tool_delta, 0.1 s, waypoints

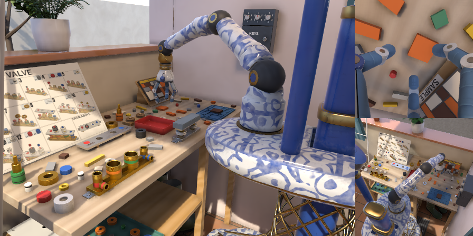R -51 352 1337, 1 100 -1, -80 1 60, 63, tips 0 -39 146, 34 20 147, -34 19 147. Base. Camera 1193, 1 32 95, 100 -3 0

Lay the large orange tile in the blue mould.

R511523520499499489501t500501500i499499500m501500500 B500500500
